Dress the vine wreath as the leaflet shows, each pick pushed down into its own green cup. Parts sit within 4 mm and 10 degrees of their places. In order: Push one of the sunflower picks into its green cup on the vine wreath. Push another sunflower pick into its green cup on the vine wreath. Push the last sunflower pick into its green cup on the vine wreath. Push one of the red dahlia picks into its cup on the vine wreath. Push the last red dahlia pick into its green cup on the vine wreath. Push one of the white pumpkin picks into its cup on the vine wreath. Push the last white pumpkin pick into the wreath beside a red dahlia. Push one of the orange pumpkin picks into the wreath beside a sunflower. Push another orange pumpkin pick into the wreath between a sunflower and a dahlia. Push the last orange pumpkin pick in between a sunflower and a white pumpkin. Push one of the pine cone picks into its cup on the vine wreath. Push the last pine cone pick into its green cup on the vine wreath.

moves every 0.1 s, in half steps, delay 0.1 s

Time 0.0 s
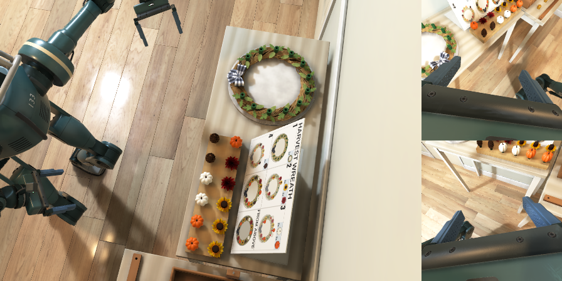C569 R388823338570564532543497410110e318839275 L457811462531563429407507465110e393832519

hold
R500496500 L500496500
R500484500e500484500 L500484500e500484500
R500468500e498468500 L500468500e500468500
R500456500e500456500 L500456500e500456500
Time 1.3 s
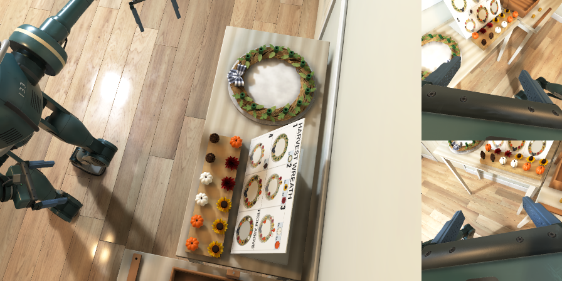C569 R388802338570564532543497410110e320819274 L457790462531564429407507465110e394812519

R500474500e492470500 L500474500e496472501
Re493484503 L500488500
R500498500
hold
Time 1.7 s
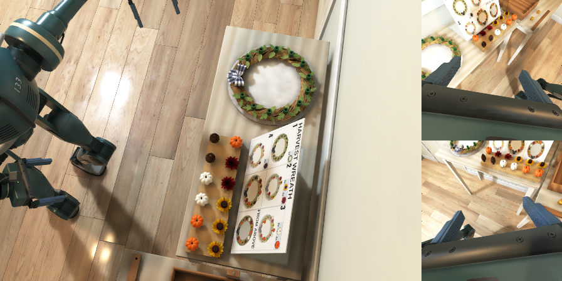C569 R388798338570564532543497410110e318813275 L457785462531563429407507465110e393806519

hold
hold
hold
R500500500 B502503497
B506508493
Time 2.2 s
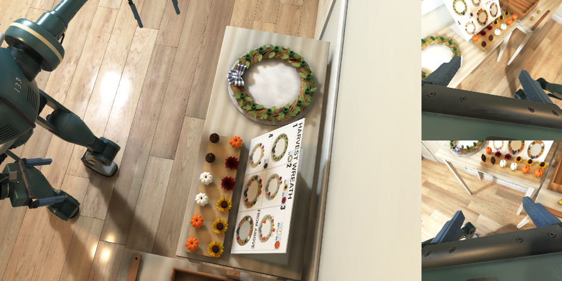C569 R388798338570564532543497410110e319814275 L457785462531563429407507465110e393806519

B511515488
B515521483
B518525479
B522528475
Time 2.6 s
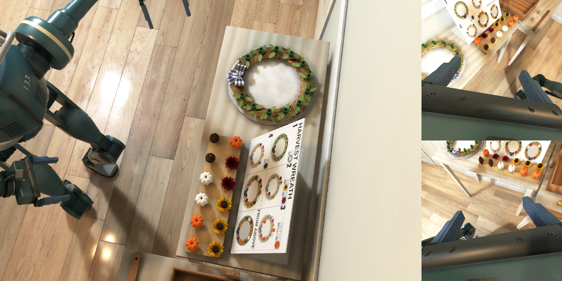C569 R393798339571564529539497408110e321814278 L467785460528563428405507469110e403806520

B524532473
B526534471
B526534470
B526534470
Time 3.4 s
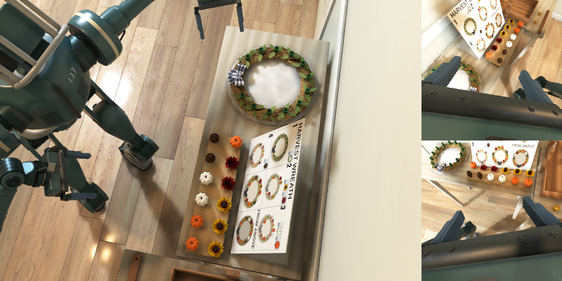C569 R414798341575564516523497403110e332814293 L507786447516563424401507485110e454806517

B514518484
B510513489
B505507494
hold
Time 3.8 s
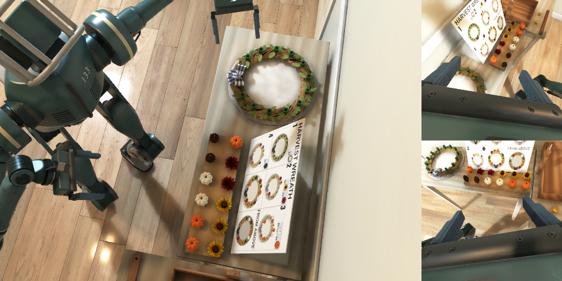C569 R420798341576564513519497402110e336814296 L517786443512563424401507489110e469806514

hold
hold
hold
hold
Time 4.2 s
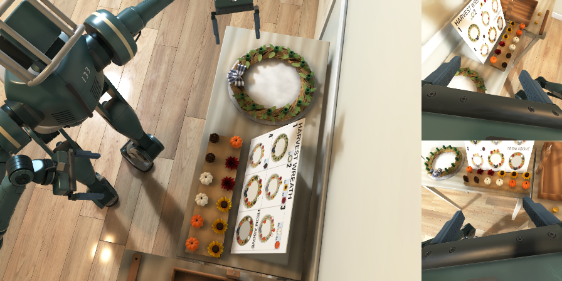C569 R419798341576564513519497402110e336814297 L517785443512563424401507489110e470806514

hold
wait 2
Le506510493
Le511518486
hold
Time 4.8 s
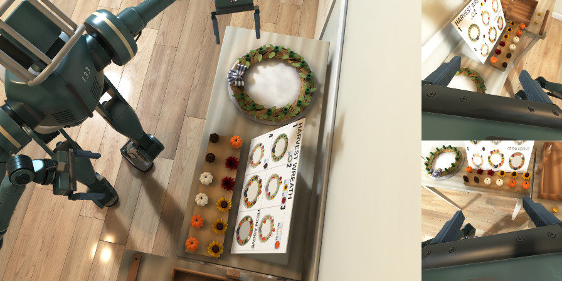C569 R420798341576564513519497402110e336814297 L517785443512563424401507489110e470807514

L500500502e509512490
Le514516483
Le514516483
L502500500e512514484
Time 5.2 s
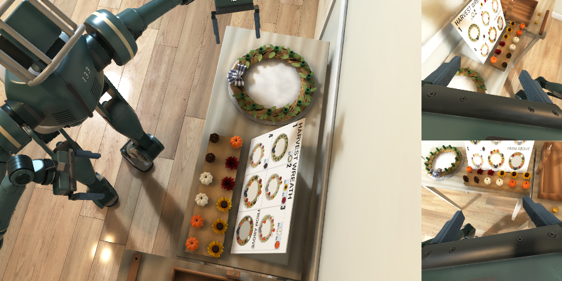C569 R420798341576564513519497402110e336814297 L517785443512563424401507490110e473810511

Le512514482
hold
hold
hold
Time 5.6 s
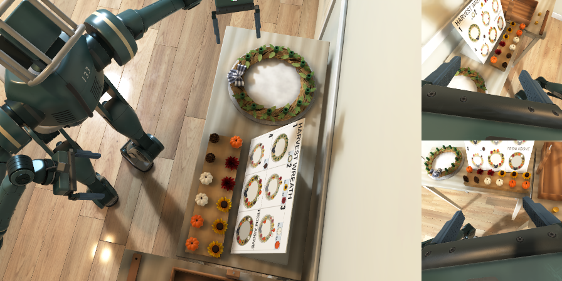C569 R420798341576564513519497402110e336814297 L517785443512563424401507490110e475812507

hold
L499520487500498500493
L496546474
L495570460500500500500
L495584450500500500493
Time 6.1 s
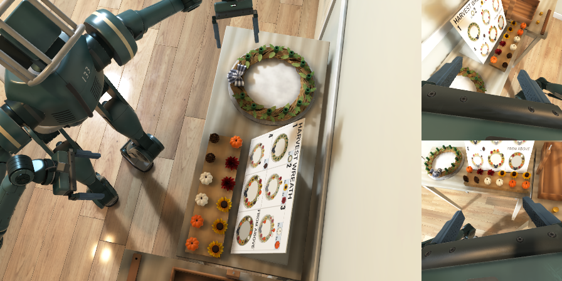C569 R420798341576564513519497402110e336814297 L517790440513563424401507489103e475816507

L493588441
L492588437500500500493
L492584430
L491576426500498500493
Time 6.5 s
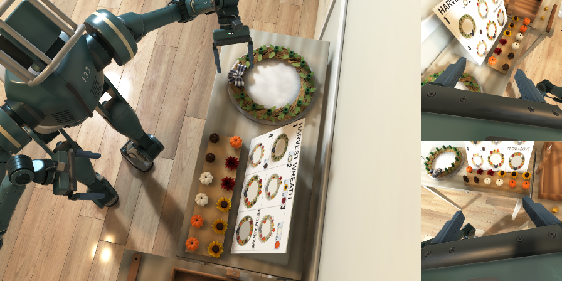C569 R420798341576564513519497402110e336813297 L515809428513564424401507489089e471829504

L490570420501496502500e501520486
L489564413501496502493e510510482
L490554409502496500500e520500478
L489548407502494500493e528498468
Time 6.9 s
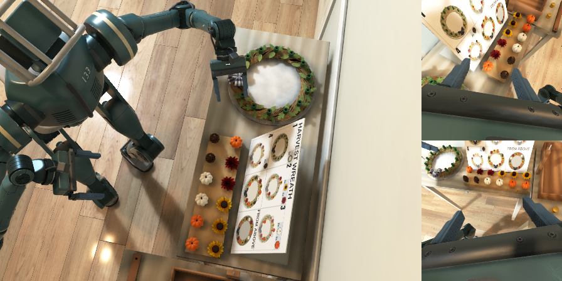C569 R420798341576564513519497402110e336814297 L513825410514565425401506487074e471833501

L490542403501492502500e534506450
L492536402501492502493e535520430
L493530400501490502500
L493526400503488503493
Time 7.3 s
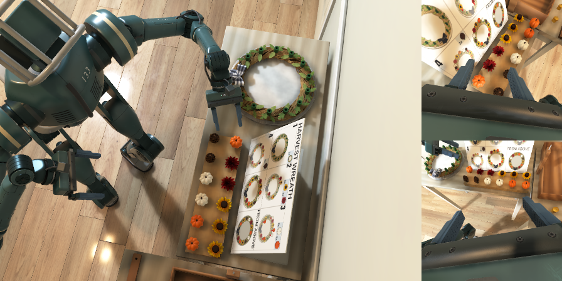C569 R420798341576564513519497402110e336814297 L510835389516566427402505482060e477835490

L491518397503488503500
L492514393503488503495
L492510393505486503500
L492506395505486503500
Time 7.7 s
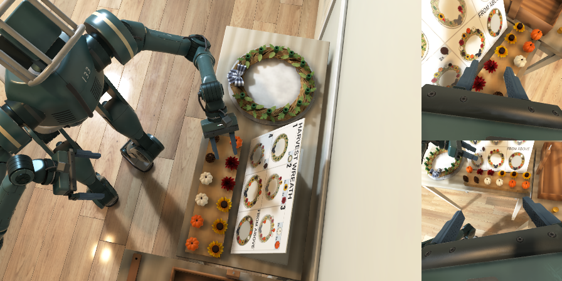C569 R420798341576564513519497402110e336814297 L508839366521569430403503475048e482840467

L492502393505486505500
L492500393505486505500
L492496395505484503500
L492494395505482503500
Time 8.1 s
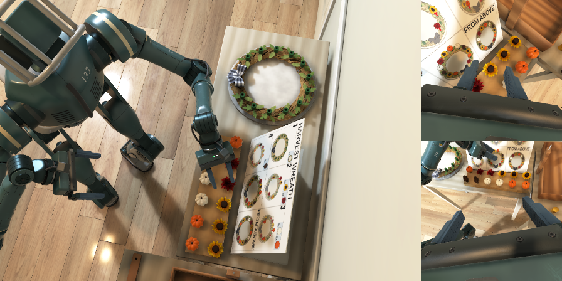C569 R420798341576564513519497402110e336814297 L505840342525572436406502465048e483839442

L492492395505482505500
L490492395505484505500e482442399
L491502397507484506500e486424410
L494520402507482506500e481420415
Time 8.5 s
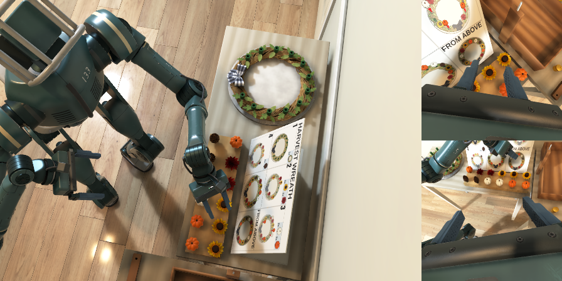C569 R420798341576564513519497402110e336814297 L502839319530576442411501455048e479830419

L498552421505484505500e468454433
L498576446503488503500e466482453
L499578467501492502500e472498471
L503560480500494502500e478502480
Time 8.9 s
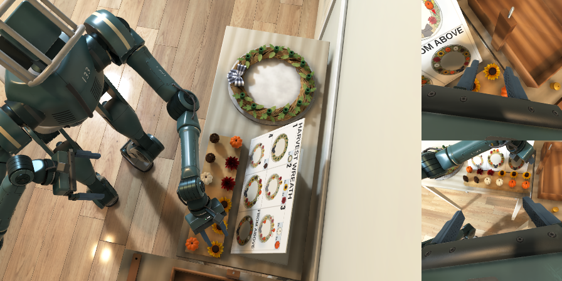C569 R420798341576564513519497402110e336814297 L500849302534580450416501445048e472819404

L502536492
L502512499
hold
hold
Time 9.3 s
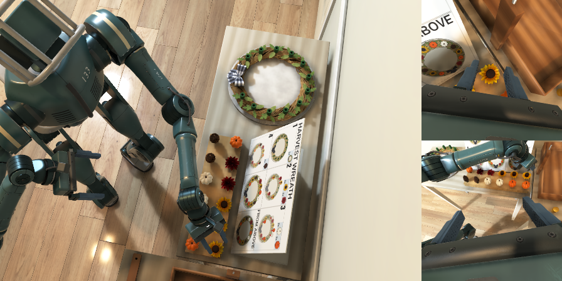C569 R420798341576564513519497402110e336814297 L500858299534580450418500443048e469819401

L497520497502500500493
L493540494
L493552496500502500493
L496552499500502500493e494510499
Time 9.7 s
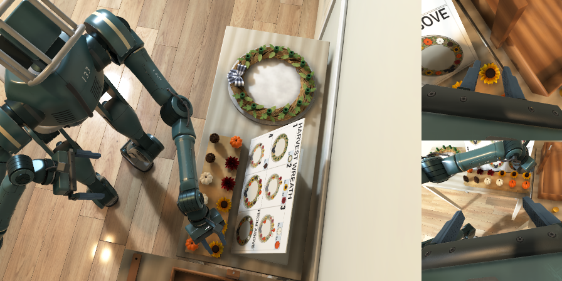C569 R420798341576564513519497402110e336814297 L500862299534580451418500443041e468820400

L498542500e497504497
L500526498
L500514500
L500504500
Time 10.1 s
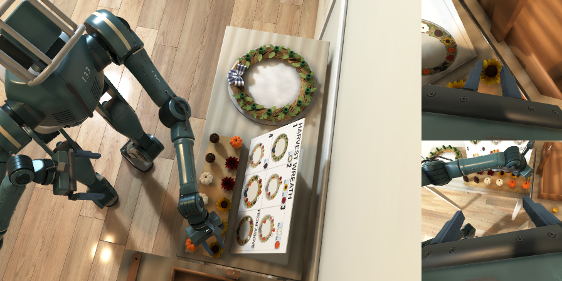C569 R420798341576564513519497402110e336814297 L499871299534580451417501444034e466822400

hold
L500502500500500500493
hold
hold
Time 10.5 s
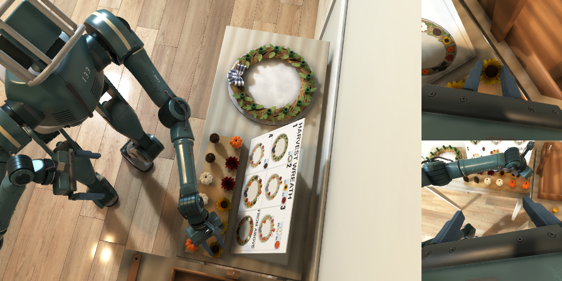C569 R420798341576564513519497402110e336814297 L499871299534580450417500444034e466822400

L500504500502500500493
hold
L500504500500500500493
hold
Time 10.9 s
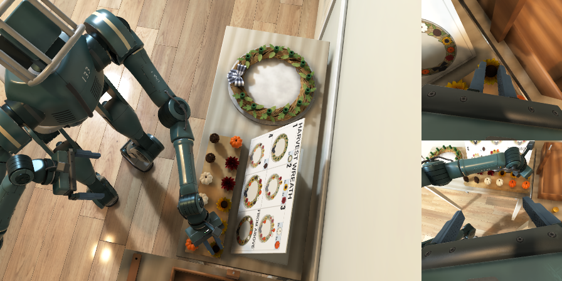C569 R420798341576564513519497402110e336814297 L499871299534580451417501444022e466822400

hold
hold
hold
L500482500
L501456502
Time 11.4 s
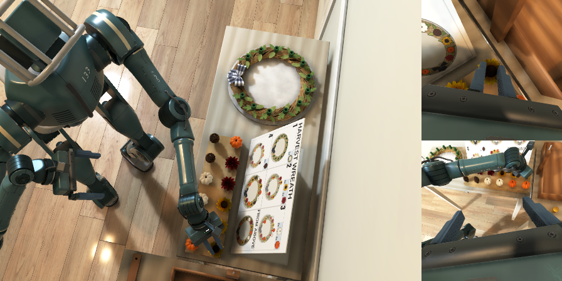C569 R420798341576564513519497402110e336814297 L499871299534580450417501444022e466822400

L503422505
L504410517500498502500
L512422546500494502500
L522450575502490500500
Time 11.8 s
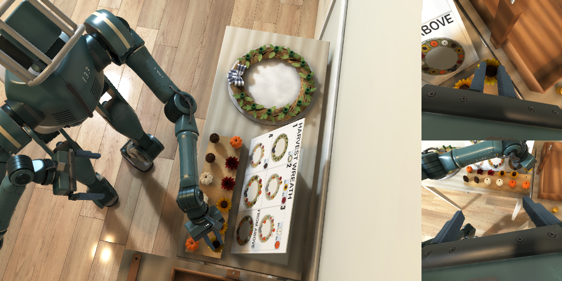C569 R420798341576564513519497402110e336814297 L500854301534580450418500443022e471818402

L528476593502488500500
L528496601500486500500
L527506603500486500500
L529506605502486500500
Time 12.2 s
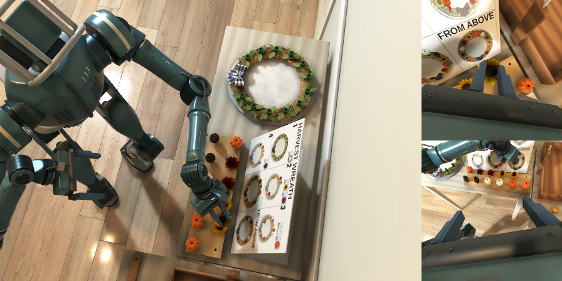C569 R420798341576564513519497402110e336814297 L506850321539580454423500436022e483821418

L529504605501486502500
L529506603500488502500
L529506603500488500500
L529506603502486500500
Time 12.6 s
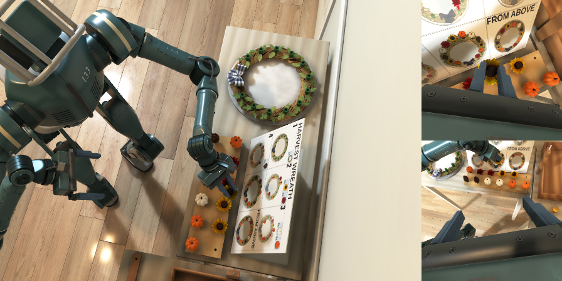C569 R420798341576564513519497402110e336814297 L512850344543580458430500429022e490824438

L529504603502486500500
L529506603500486500500
L529506603500486500500
L529504603502486500500
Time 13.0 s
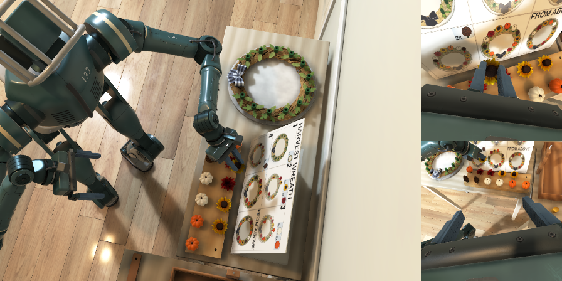C569 R420798341576564513519497402110e336814297 L519851367547580463438500422022e492824458

L529502603502484500500
L527504603500484502500
L527504603500486502500
L529504603500486500500
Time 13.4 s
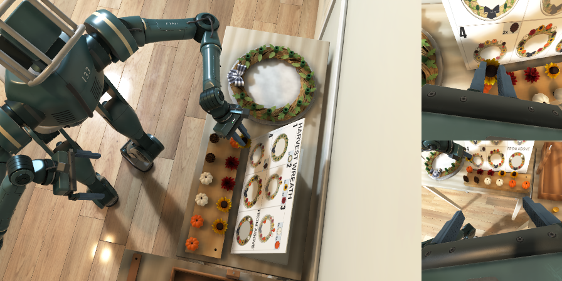C569 R420798341576564513519497402110e336814297 L525852389551580468447500415022e490820478

L529504603502484500500
L528504601502482500500
L528504601500488500500
L527506597500492500500
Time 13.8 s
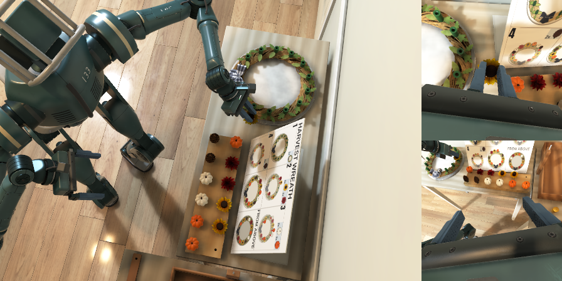C569 R420798341576564513519497402110e336814297 L532852412554580475458500409022e484810497

L521506579
L515506559500496500500
L509502531
L504500509
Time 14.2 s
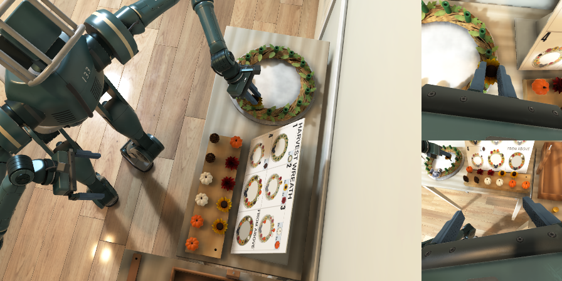C569 R420798341576564513519497402110e336814297 L536854427555580477461500408022e477797508

hold
L500500500
L502500499
L520502492
L543502483
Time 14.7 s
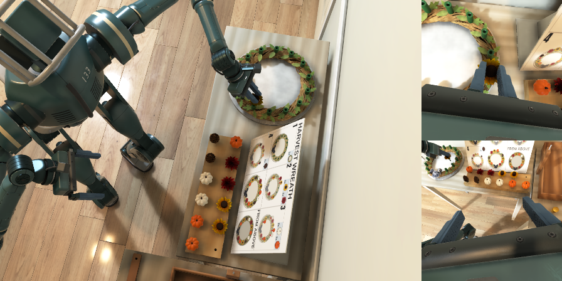C569 R420798341576564513519497402110e336814297 L536854428555580477461500408022e477797509

L559504477
L561506477
L539516484
L516526493
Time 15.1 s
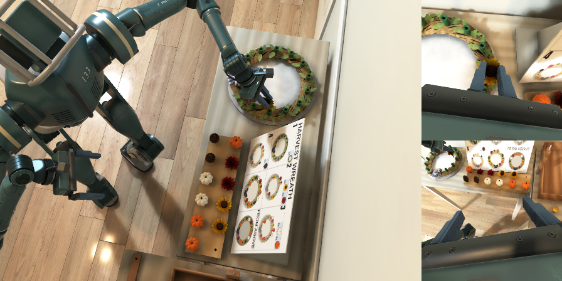C569 R420798341576564513519497402110e336814297 L547855423555580477461500408022e481805502

L502530500
L500528500
L500528500
L500528500
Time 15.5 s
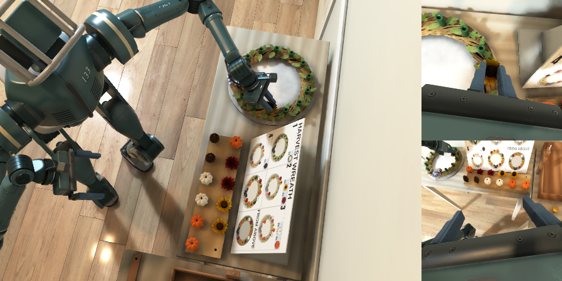C569 R420798341576564513519497402110e336814297 L549861423555580477461500408022e482808501

L500518500
L500506500
hold
hold
L498506500501502502512
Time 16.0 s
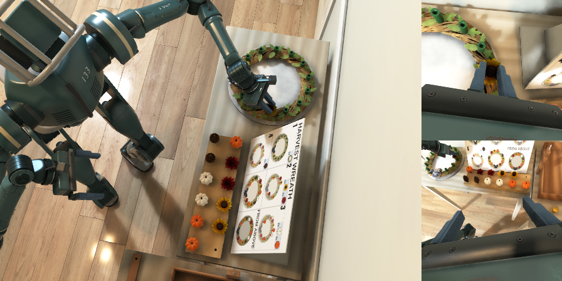C569 R419798341576564513519497402110e336814297 L549864423555580477461500408022e482809500

hold
hold
hold
hold
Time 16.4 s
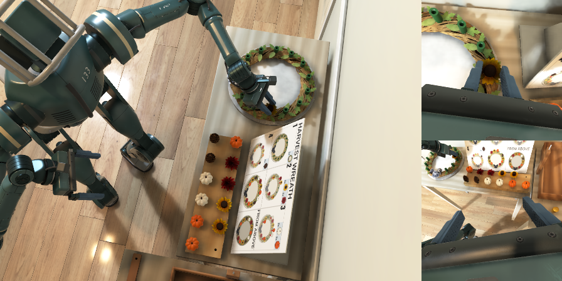C569 R419798341576564513519497402110e336814297 L549864422555580477460501408034e482809500

hold
L495484503
L487462501500500500515
L477444482500502500500
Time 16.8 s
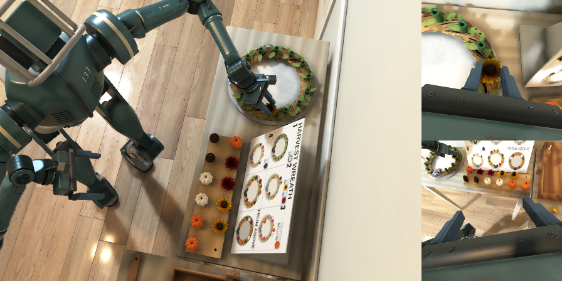C569 R420798341576564513519497402110e336814297 L548862423554581477460501408034e482809501

L467442457500506500500
L463466428500510500500
L466494410500512500500
L465506402500512500500
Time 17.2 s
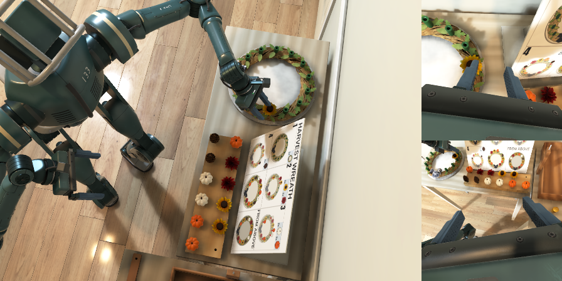C569 R420798341576564513519497402110e336814297 L541853412553580474455500411049e484810498

L465506402500512500500e525540428
L463506401500512500500e524530425
L465504402500512500500e518532422
L465506402500514500500
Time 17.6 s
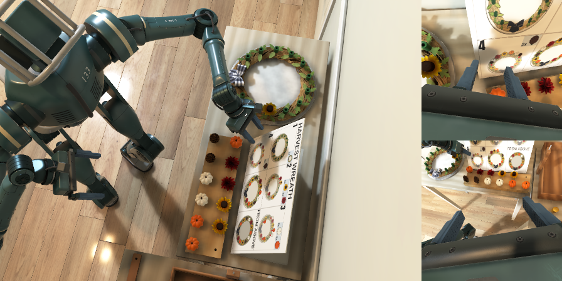C569 R420798341576564513519497402110e336814297 L533854390551581469447501415049e489819482

L463506403498514500500
L461506403498514500500
L463506403500514500500
L463508403500514500500
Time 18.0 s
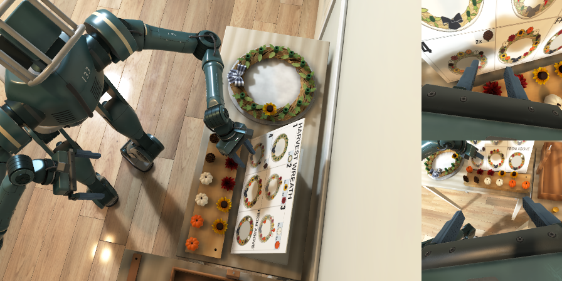C569 R420798341576564513519497402110e336814297 L525855368547581464439500421049e491825464

L459508404500514500500
L459506404500514500500
L459506404500516500500
L459508404498516500500
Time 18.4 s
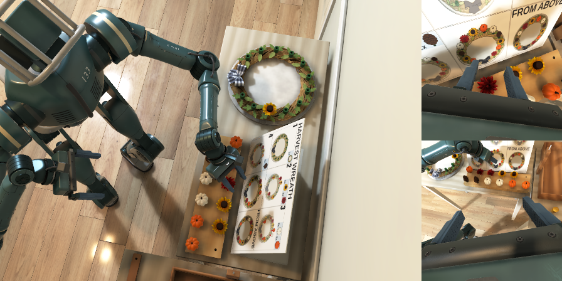C569 R420798341576564513519497402110e336814297 L516857347542581459430501428049e490828446

L458508406498516500500
L458510406500512500500
L462510409500508500500
L468512427
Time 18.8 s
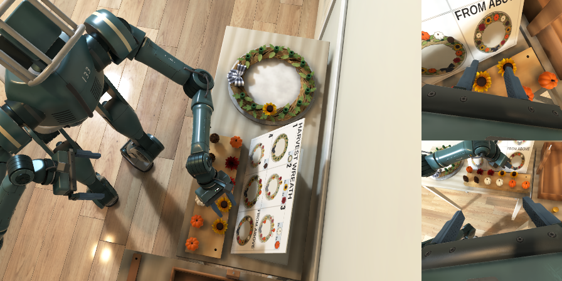C569 R420798341576564513519497402110e336814297 L507859327538581455423501436049e485827428

L479508448498502500500
L490506473
hold
hold
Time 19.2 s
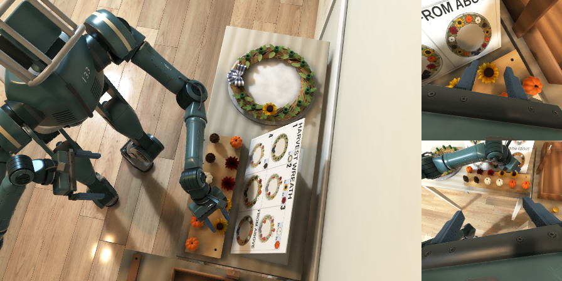C569 R420798341576564513519497402110e336814297 L503861317537581454422500437049e480826417

L500500502
L500502500500500500493
L500516500
L500532500500500500493
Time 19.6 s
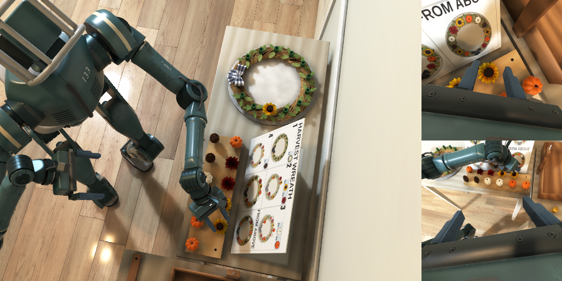C569 R420798341576564513519497402110e336814297 L503861317538581454422500437042e480826417

L500540500500500500493
L500540500
L500530500
L500522500
